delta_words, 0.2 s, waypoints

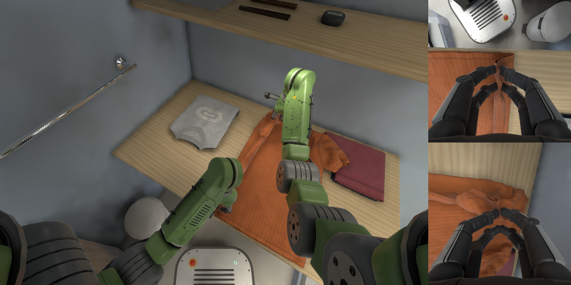R 291 597 579, 6 94 33, 38 -33 86, 0, tips 17 -6 147, 18 8 149, -18 5 148, -18 -4 148. L 27 673 205, 0 100 1, -86 0 51, 0, tips 18 3 147, 18 -12 148, -18 -9 148, -18 7 148. Base. Head 0 54. Camera 754, 0 81 58, 100 0 0

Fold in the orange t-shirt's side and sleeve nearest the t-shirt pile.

R right 16 down 11 near 9 tipnear 1 cw 1 tipleft 1t501536474i500449455m500451456r500549455 L right 7 down 4 near 3 tipnear 1 open 1t500466473i500551459m500551457r500451457 B500500500
